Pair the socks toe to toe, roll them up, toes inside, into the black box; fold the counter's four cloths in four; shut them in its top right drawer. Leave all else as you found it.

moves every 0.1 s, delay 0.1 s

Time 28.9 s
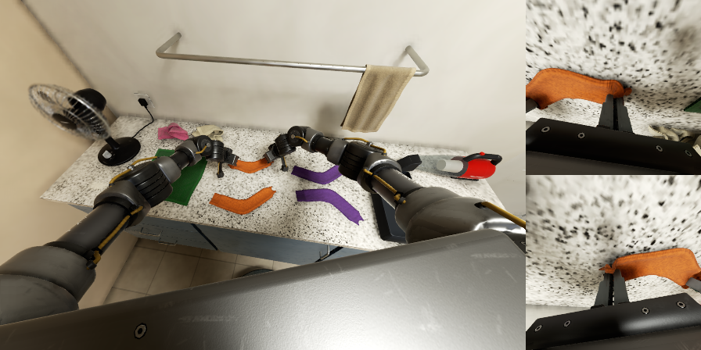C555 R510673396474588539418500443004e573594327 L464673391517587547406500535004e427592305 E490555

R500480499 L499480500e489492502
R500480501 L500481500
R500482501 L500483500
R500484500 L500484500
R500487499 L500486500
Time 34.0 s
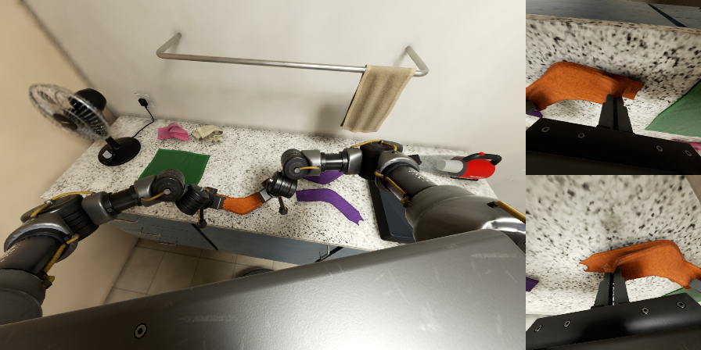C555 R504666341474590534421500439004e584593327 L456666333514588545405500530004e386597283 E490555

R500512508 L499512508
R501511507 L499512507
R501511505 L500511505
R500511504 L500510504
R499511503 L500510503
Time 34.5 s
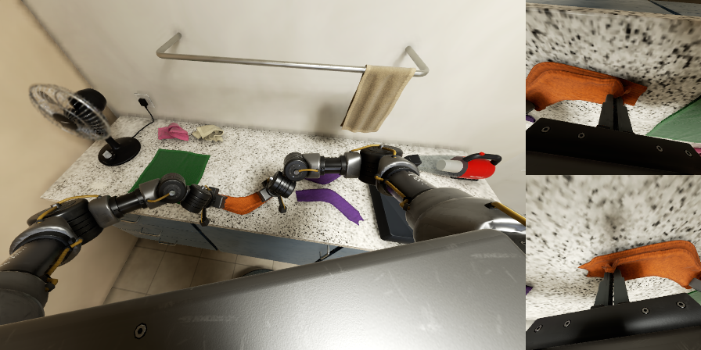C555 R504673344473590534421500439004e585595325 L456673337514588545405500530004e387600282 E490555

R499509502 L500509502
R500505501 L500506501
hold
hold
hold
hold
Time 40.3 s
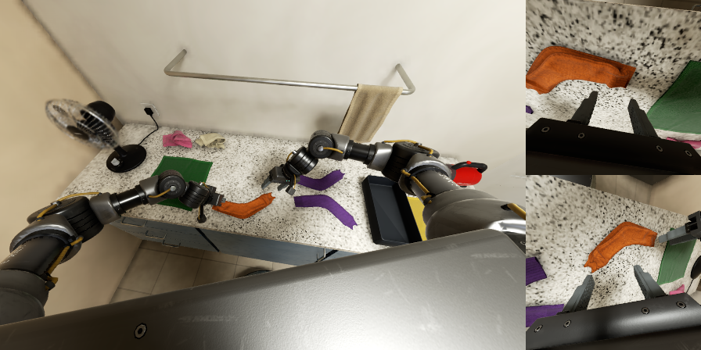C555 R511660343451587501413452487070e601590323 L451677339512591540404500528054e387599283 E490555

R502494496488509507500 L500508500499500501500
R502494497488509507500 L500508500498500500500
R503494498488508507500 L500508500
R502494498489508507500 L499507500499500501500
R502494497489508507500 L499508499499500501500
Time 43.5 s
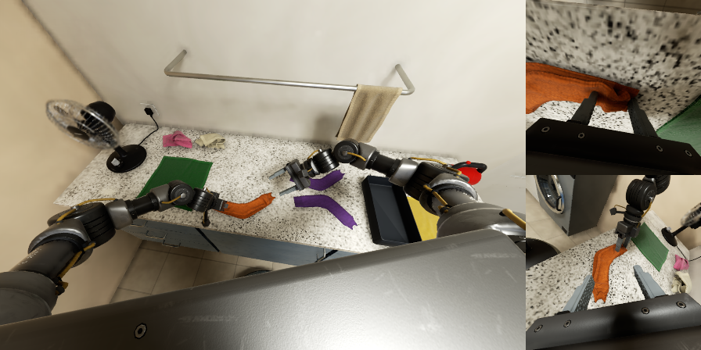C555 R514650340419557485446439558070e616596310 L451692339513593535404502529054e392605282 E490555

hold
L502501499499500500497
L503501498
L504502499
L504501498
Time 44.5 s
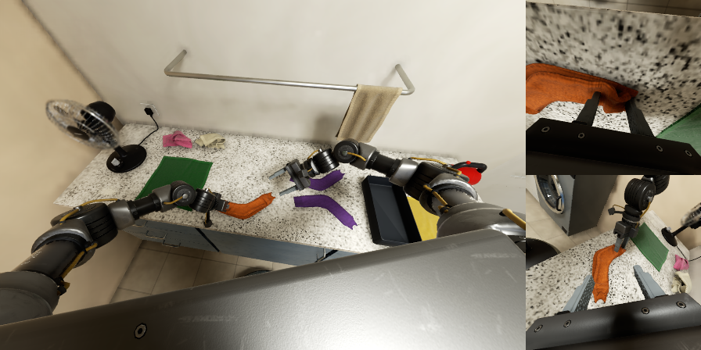C555 R514650340419557485446439558070e616596310 L454692338513593535404503529045e393605282 E490555

L505501499
L505501498500500500497
L504501498
L502501499500500500497
hold
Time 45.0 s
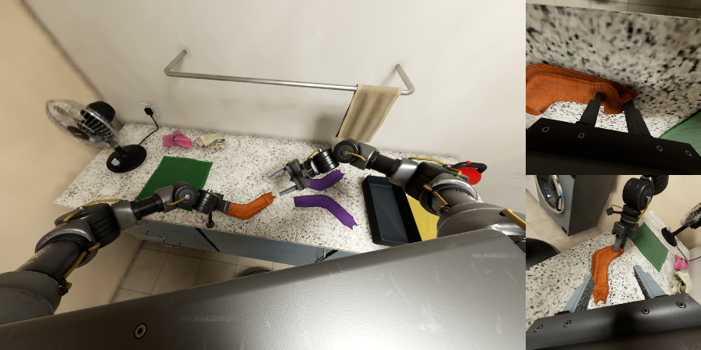C555 R514650340419557485446439558070e616596310 L456692338513593535404503529037e394606283 E490555

L500501500499500500497
hold
L500501500500500500497
hold
L499501500500500500497
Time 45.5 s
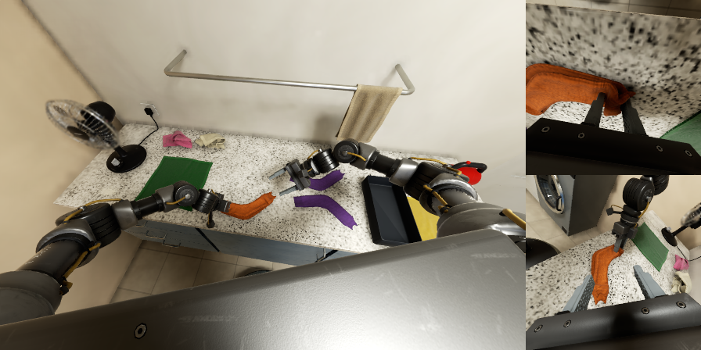C555 R514650340419557485446439558070e616596310 L457692338513593535404503529031e395606283 E490555

hold
L499501500500500500497
L499501500500500500492
hold
L499501500500500500492
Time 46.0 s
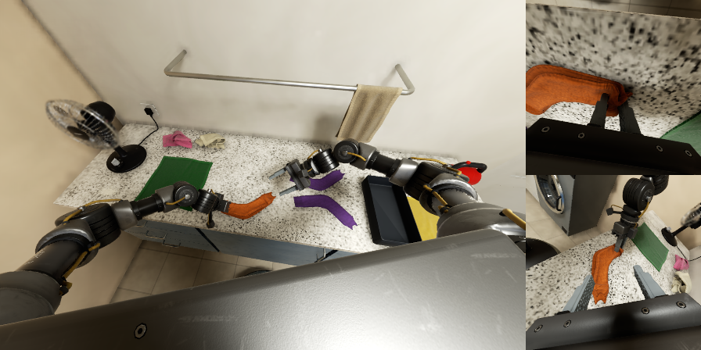C555 R514650340419557485446439558070e616596310 L457692338514593535404503529020e394606283 E490555

hold
L499501500500500501495
hold
L499501500500500500497
hold
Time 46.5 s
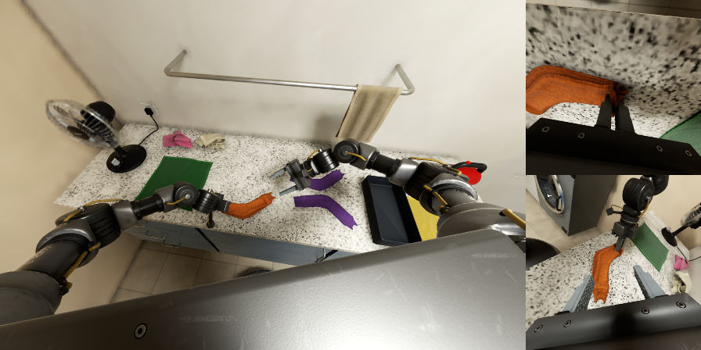C555 R514650340419557485446439558070e616596310 L457692338513593535404503529006e395606283 E490555

hold
hold
L501493499500500501497
L502484499501500501500
L502479499502500501500
L502478499e496491506
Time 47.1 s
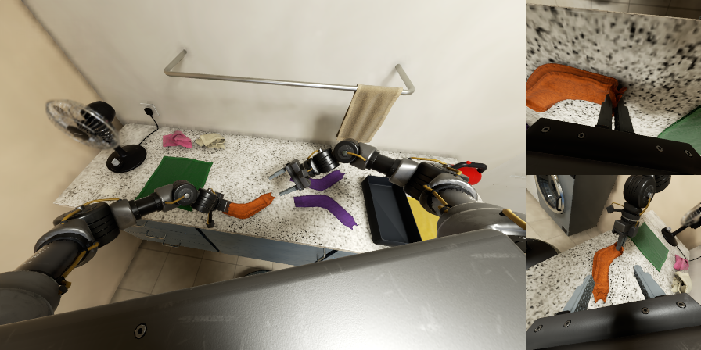C555 R514650340419557485446439558070e616596310 L457689337513592536404503529006e394605283 E490555

L503476499502499501500e498490508
L503474499
L505472498502500501500
L505470499503501500500
L506470500503502500500
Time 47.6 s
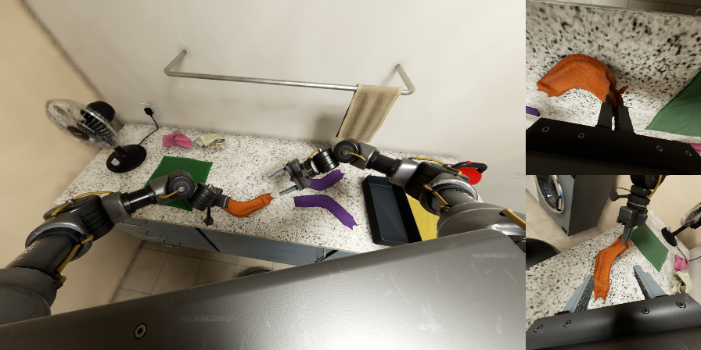C555 R514650340419557485446439558070e616596310 L459675337512591539404500528006e392601286 E490555

L506470500503502499500
L506471501503502499500
L505472501503502499500
L506475500503502499500e500486510
L505477500502502499500
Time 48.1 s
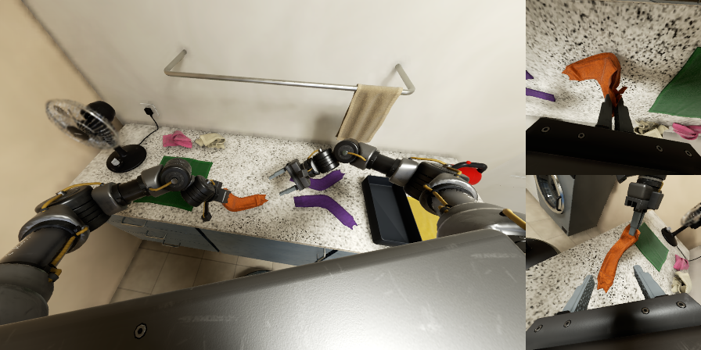C555 R514650340419557485446439558070e616596310 L462660337515589544405500531006e391595289 E490555

L505479500502502500500
L504481500502502500500e501485510
L502488500e500488507
Le499494503
hold
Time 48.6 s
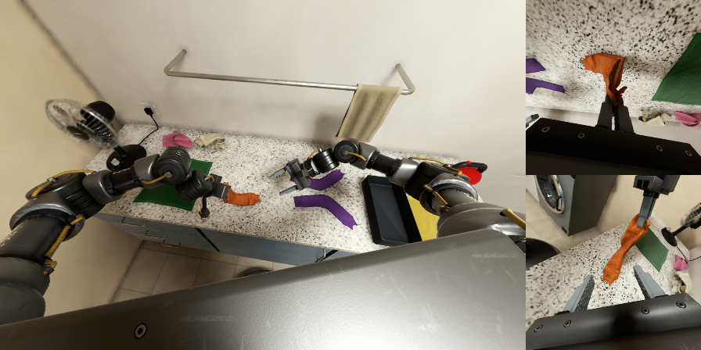C555 R514650340419557485446439558070e616596310 L464649337517587547406500534006e391588294 E490555

hold
hold
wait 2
L502492500501503499500
L503484500503507498500
L502480500503508498500
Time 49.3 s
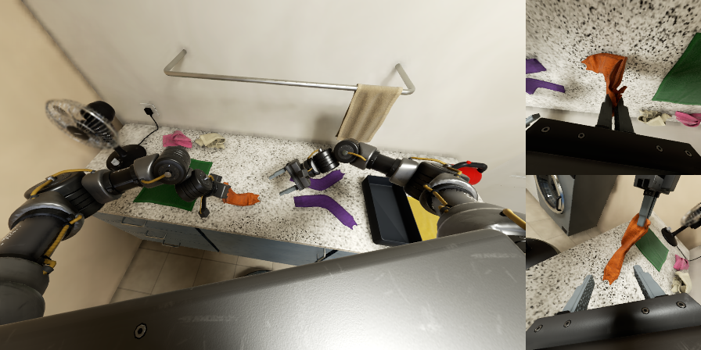C555 R514650340419557485446439558070e616596310 L464648337518586547407500536006e390587294 E490555

L501481499503508498500
L503479499503509498500
L503478499503510498500
L504476499504510498500
L504475499504510498500
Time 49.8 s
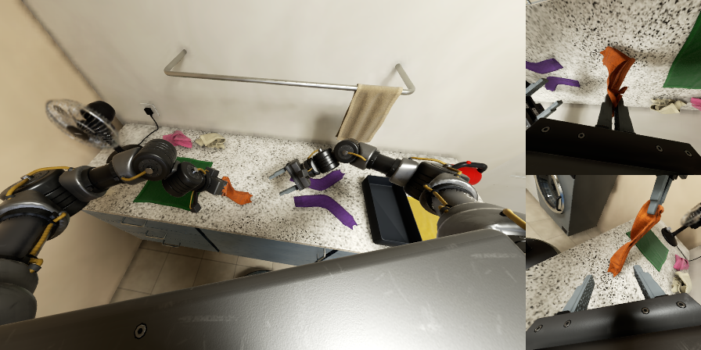C555 R514650340419557485446439558070e616596310 L465637337529583548414501550006e385583292 E490555

L503473499504511497500
L504472498504512497500
L503473498504513497500
L504475498504513496500
L503478498503513496500
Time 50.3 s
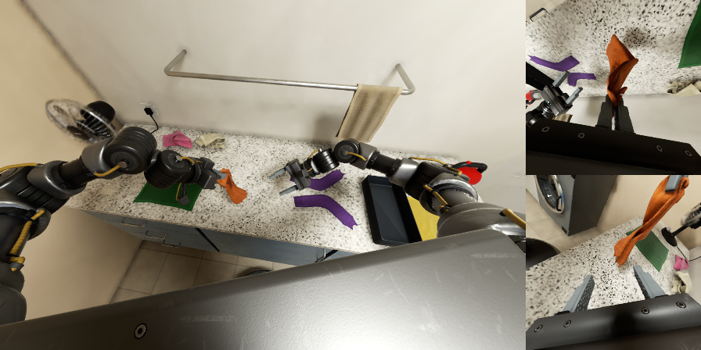C555 R514650340419557485446439558070e616596310 L467623336542577547426500567006e379577290 E490555

L503481498502514496500
L503482498502514496500
L503482497502514496500
L503482497502513496500e490492494
L503482498502513496500
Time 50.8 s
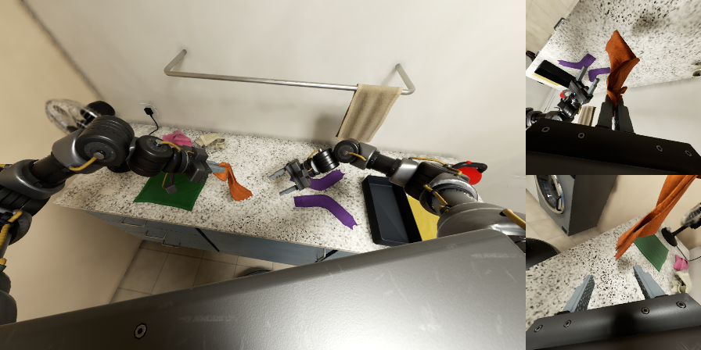C555 R514650340419557485446439558070e616596310 L469613335558572538444501583006e373574286 E490555

L502483498502512496500
L502484497502512496500
L502485497502511496500
L502486498501511497500
L502487498501510497500
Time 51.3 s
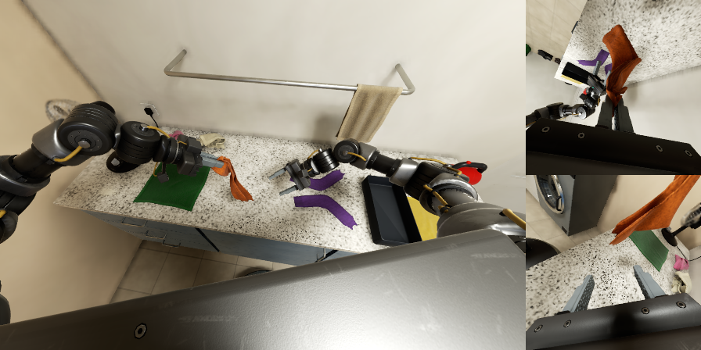C555 R514650340419557485446439558070e616596310 L470604333570566526464501593006e370571284 E490555

L502488497501509497500
L501488498501509497500
L501488498501508498500
L501493498501505498500
hold
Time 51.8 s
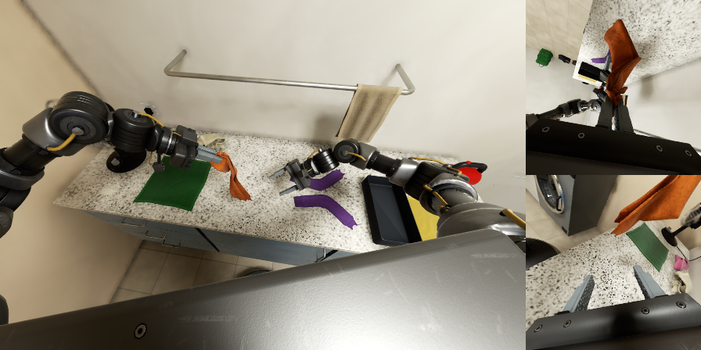C555 R514650340419557485446439558070e616596310 L471597332577562515480500598006e370568285 E490555

L500500500
hold
hold
hold
hold
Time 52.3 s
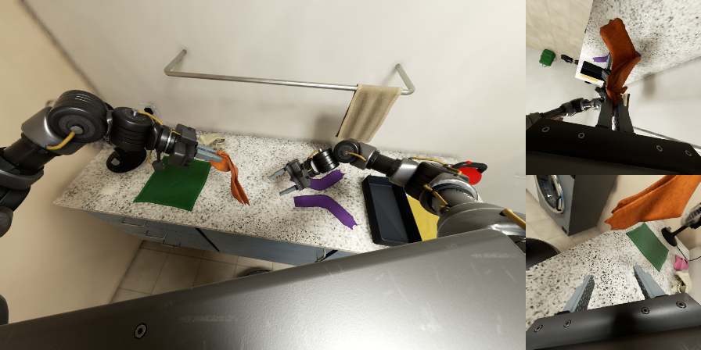C555 R514650340419557485446439558070e616596310 L471597332578561514482500598006e370568285 E490555

hold
hold
hold
hold
hold
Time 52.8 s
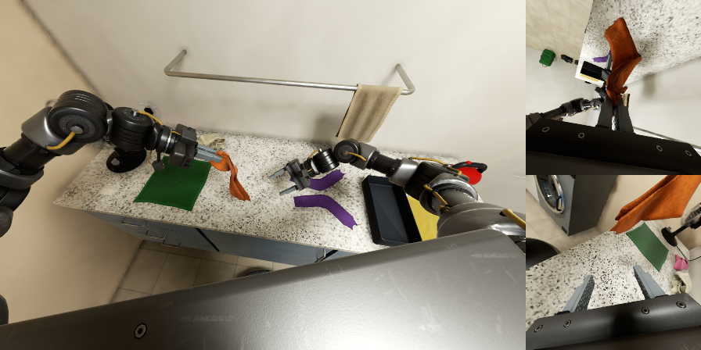C555 R514650340419557485446439558070e616596310 L471597332578561514482500598006e370568285 E490555

hold
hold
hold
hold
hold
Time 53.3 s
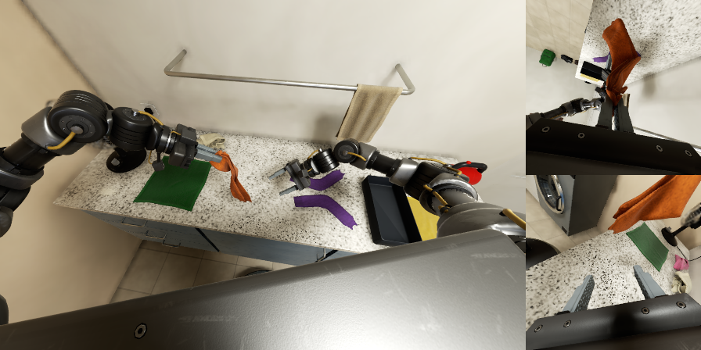C555 R514650340419557485446439558070e616596310 L471597332578561514482500598006e370568285 E490555

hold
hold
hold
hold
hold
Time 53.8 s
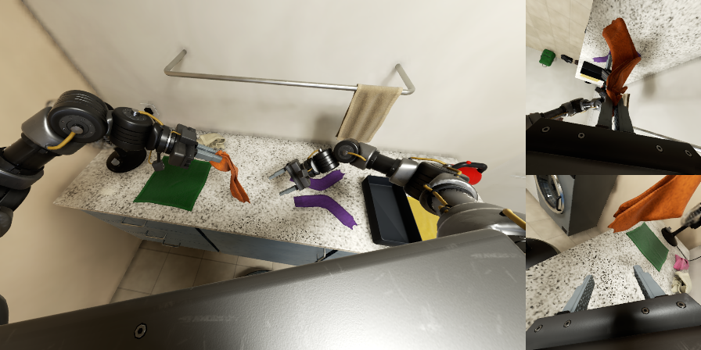C555 R514650340419557485446439558070e616596310 L471597332578561514482500598006e370568285 E490555

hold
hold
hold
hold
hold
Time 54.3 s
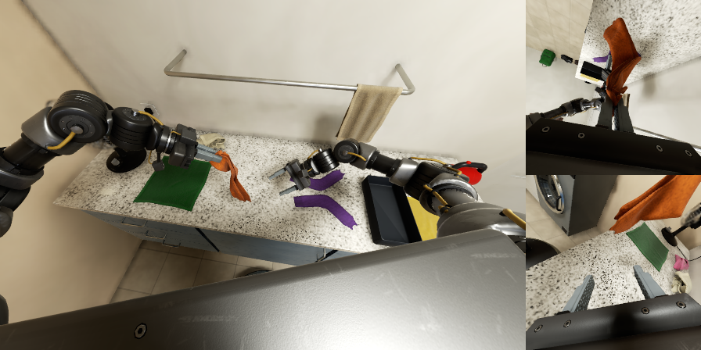C555 R514650340419557485446439558070e616596310 L471597332578561514482500598006e370568285 E490555

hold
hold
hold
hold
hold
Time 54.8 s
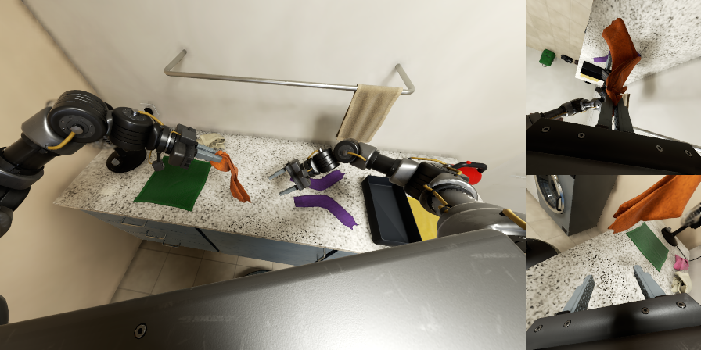C555 R514650340419557485446439558070e616596310 L471597332578561514482500598006e370568285 E490555

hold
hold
R497499501499501500500 L499501501500497500500
R494498501498502500500 L498501503500494500500
R492497501 L497502503500492500500
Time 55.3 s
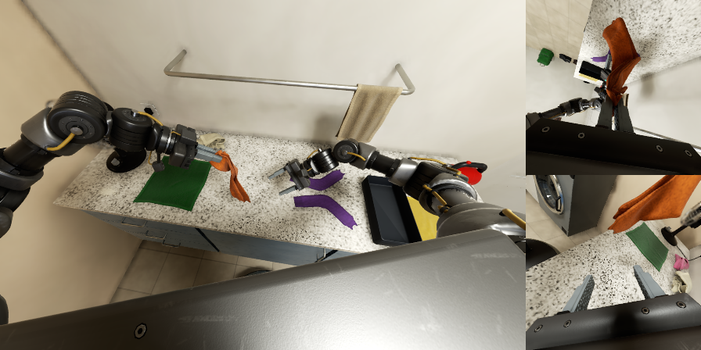C555 R513650340419557486446439559070e615596310 L471597333577561517479500598006e370569285 E490555

R491497501498501500500 L497502503500492500500
R491497502498502500500 L497502503500491500500
R491497503498502500500 L497502504500490500500
R491497503498502500500e492506501 L497503505500490500500
R490497503498502500500e489511499 L497503505501489501500
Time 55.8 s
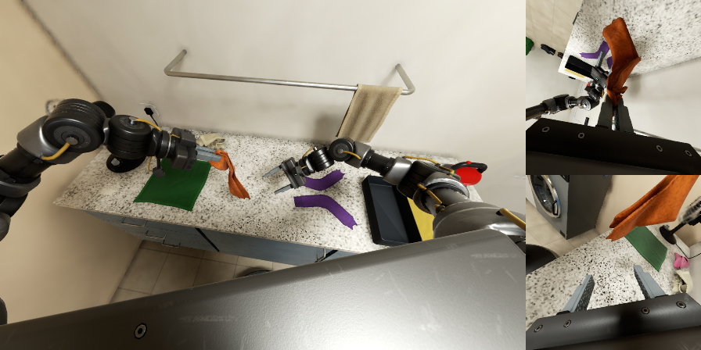C555 R509648341419557486448441562070e613597311 L469598335573561529463500593006e368570282 E490555

R489497502498502500500e487515497 L496503505501488501500
R488496502498502500500e485516496 L495503505500488500500
R488496502497502500500e484516496 L495503504500488500500
R488496503498502500500e483515497 L496503504500488500500
R489497503498502500500e482515496 L496503505500488500500
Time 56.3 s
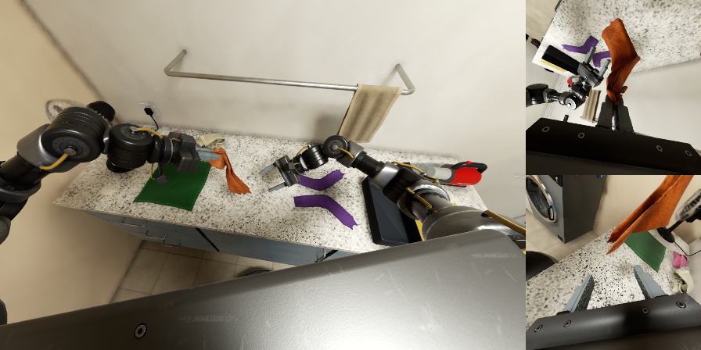C555 R503647343418556487451444567070e605604310 L467600337565562544444500583006e368572281 E490555

R490497503498502501500e482514496 L496503505500488500500
R490497503498502501500e483513497 L496502504500489500500
R490497502498502500500e484511498 L496502504500490500500
R491497501498502500500e484510498 L496502504500490500500
R492498502498502500500e485508498 L496502503500491500500
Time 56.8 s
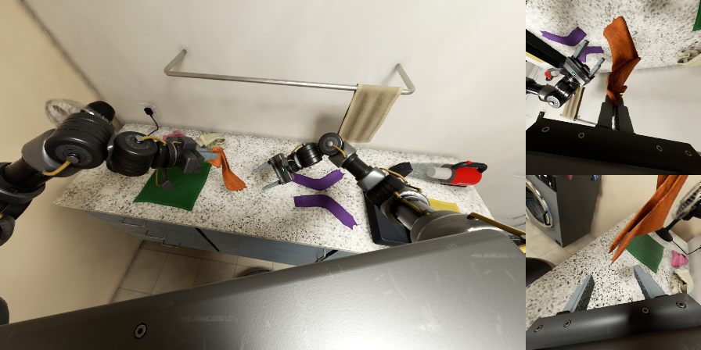C555 R497645344417555488454446571070e596612309 L465601340555562556429500570006e369572282 E490555

R493498502e485508498 L497502503500492500500
R493498501498501500500e486507498 L498501503501493500500
L498500502501495500500
L499500500
hold
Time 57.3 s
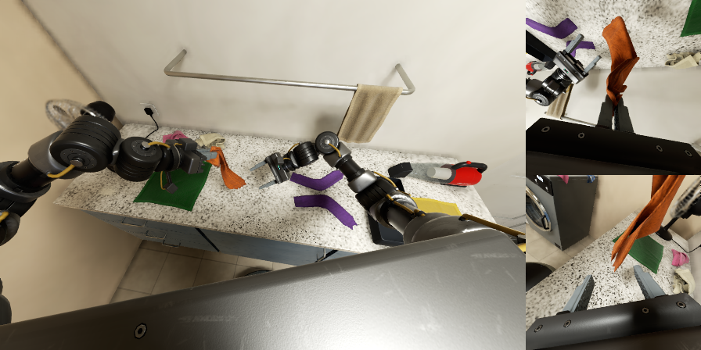C555 R495644345417555487455449573070e590615307 L463602341548561563421500561006e371572284 E490555

hold
hold
hold
hold
hold
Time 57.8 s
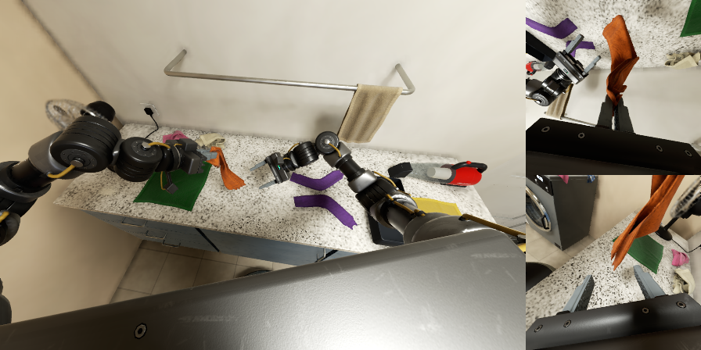C555 R495644345417555488455449573070e590615308 L463602341548561563421500561006e371572284 E490555

hold
hold
hold
hold
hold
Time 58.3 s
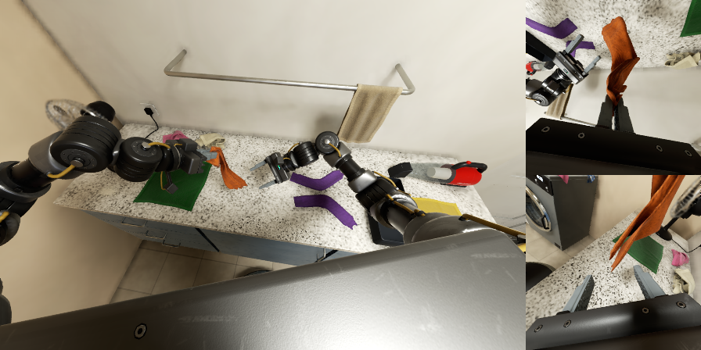C555 R495644345417555488455448573070e589615308 L463602341548561563421500561006e371572284 E490555

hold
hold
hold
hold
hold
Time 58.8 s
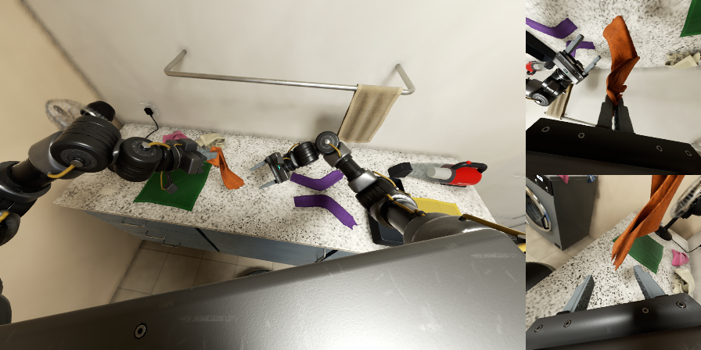C555 R495644345417555488455449573070e590615308 L463602341548561563421500561006e371572284 E490555

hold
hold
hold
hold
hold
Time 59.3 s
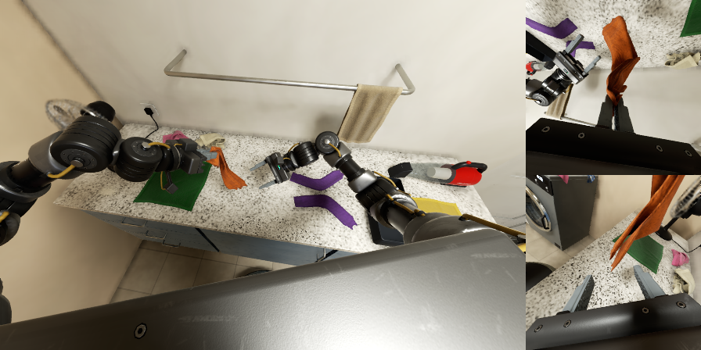C555 R495644345417555488455449573070e590615308 L463602341548561563421500561006e371572284 E490555

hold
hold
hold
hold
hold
